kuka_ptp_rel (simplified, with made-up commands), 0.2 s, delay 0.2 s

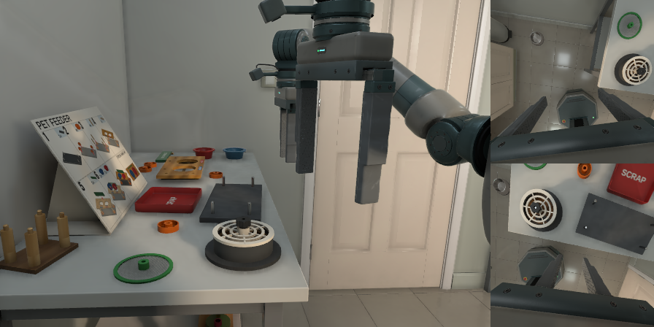R joints -6 122 18 121 -57 83 -132, 416 -426 186, -1 0 -100, -22 -98 1, 50. L joints 119 13 -90 85 -62 98 -105, 562 -11 249, 0 0 -100, 0 -100 0, 128. Torso joints 544. Camera 816 370 366, -33 -92 -22, -94 34 1

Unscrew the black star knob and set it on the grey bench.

R: PTP_REL {A1 -6.23, A2 5.20, A3 3.04, A4 -4.85, A5 2.62, A6 -3.08, A7 7.70}
L: PTP_REL {A1 0.04, A2 -0.05, A3 0.01, A4 -0.03, A5 0.03, A6 0.03, A7 0.03}
